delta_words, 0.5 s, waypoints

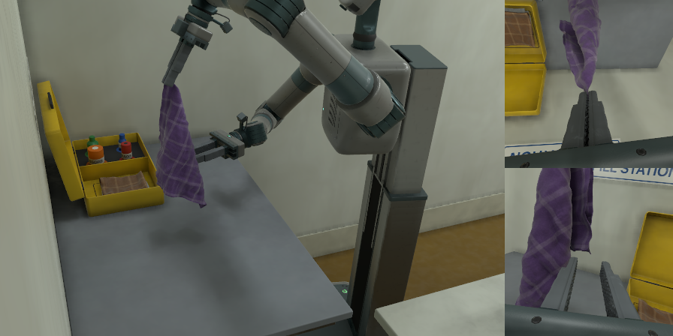R -161 830 1510, -78 4 -63, -63 0 78, 36. L -203 540 1402, -42 87 -26, 52 0 -85, 2. Base. Camera 1045, 2 49 87, 100 -4 0

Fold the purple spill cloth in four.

R right 2 down 1 near 2 cw 2 L left 2 up 1 ccw 3 open 1 B500500500
